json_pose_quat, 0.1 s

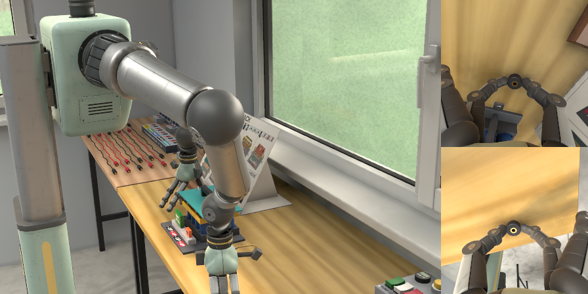R 246 -360 18, 0 0 -100, -27 -96 0, 21, tips 0 -22 145, 23 100 131, 0 17 146, -23 101 131. L 385 239 18, 1 0 -100, 97 26 1, 23, tips 0 22 145, 23 -103 129, 0 -19 147, -23 -103 129. Base. Camera -179 -1441 754, 36 89 -29, 92 -39 -4
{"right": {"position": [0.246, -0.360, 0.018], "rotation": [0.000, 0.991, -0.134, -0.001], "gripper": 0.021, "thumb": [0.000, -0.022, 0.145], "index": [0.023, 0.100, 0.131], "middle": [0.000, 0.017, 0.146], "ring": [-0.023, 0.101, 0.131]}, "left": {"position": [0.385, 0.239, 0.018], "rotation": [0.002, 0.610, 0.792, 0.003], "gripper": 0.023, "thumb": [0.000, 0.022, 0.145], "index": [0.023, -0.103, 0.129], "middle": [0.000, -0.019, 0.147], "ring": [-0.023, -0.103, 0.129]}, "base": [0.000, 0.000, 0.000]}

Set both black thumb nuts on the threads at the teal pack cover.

{"right": {"position": [0.246, -0.361, 0.017], "rotation": [0.003, 0.991, -0.134, -0.001], "gripper": 0.005, "thumb": [0.000, -0.010, 0.141], "index": [0.023, 0.094, 0.136], "middle": [0.000, 0.001, 0.140], "ring": [-0.023, 0.095, 0.136]}, "left": {"position": [0.384, 0.239, 0.016], "rotation": [0.001, 0.610, 0.792, 0.001], "gripper": 0.005, "thumb": [0.000, 0.011, 0.141], "index": [0.023, -0.097, 0.134], "middle": [0.000, -0.002, 0.141], "ring": [-0.023, -0.097, 0.134]}}
